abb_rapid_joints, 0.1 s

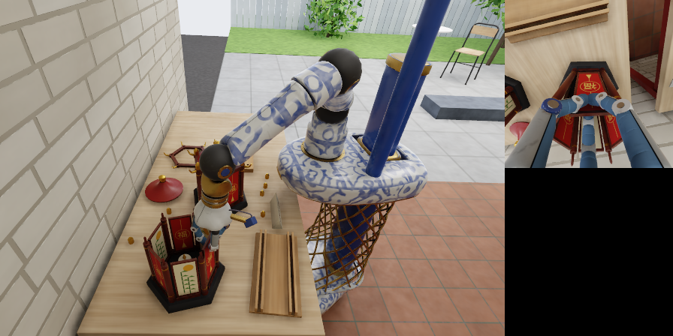R joints -67 49 -40 85 32 54 -15, 486 352 178, 10 -1 -99, 82 57 8, 2, tips 0 -8 145, 6 2 145, -12 6 147. Torso joints 592. Base. Camera 485 822 765, -16 -79 -60, -99 17 4
MoveAbsJ [-66.7,49.4,-40.0,84.6,32.2,53.5,-15.3], vmax, fine, tool0;
g_MoveTo 2.0;
Set_thumb [0.0,-8.0,145.2];
Set_index [5.9,1.8,145.4];
Set_middle [-11.5,5.8,147.3];
Set_torso [592.1];
Set_base [0.0,0.0,0.0];

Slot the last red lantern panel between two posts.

MoveAbsJ [-66.6,49.5,-39.8,85.0,32.6,52.6,-15.3], vmax, fine, tool0;
g_MoveTo 0.0;
Set_thumb [0.0,0.1,140.9];
Set_index [-6.1,-3.7,137.7];
Set_middle [4.6,-3.3,138.1];
Set_base [0.2,0.1,0.0];
